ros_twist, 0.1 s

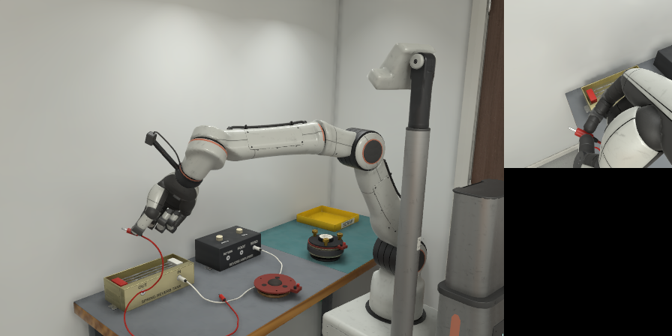R 339 679 1125, 11 63 -77, 86 -45 -25, 0, tips 25 52 155, 26 77 157, 9 64 89, -14 61 79, -32 60 72. Camera -605 1065 1489, 77 -60 -20, -62 -79 1

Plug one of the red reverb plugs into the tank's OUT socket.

twist: {linear: {x: 0.030, y: -0.051, z: -0.182}, angular: {x: -0.20, y: 0.15, z: -0.65}}
gripper: {position: 0.000}
thumb: {thumb_x: 0.000, thumb_y: 0.000, thumb_z: 0.000}
index: {index_x: 0.000, index_y: 0.000, index_z: 0.000}
middle: {middle_x: 0.000, middle_y: 0.000, middle_z: 0.000}
ring: {ring_x: 0.000, ring_y: 0.000, ring_z: 0.000}
little: {little_x: 0.000, little_y: 0.000, little_z: 0.000}
